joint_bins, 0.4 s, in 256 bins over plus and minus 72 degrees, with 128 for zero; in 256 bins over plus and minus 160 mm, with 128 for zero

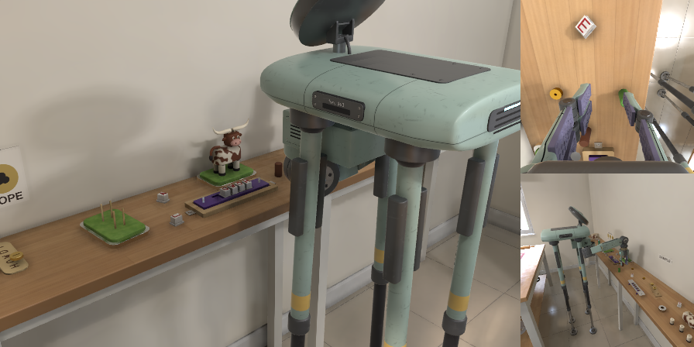R joints 110 106 -74 109 112 -99 93, 496 -343 971, 0 2 -100, -100 0 0, 45. Torso joints 619. Base. Camera -613 886 1554, 70 -60 -40, -65 -76 0

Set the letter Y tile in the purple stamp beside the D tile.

128 128 128 128 128 128 128 96 128 124 69 128
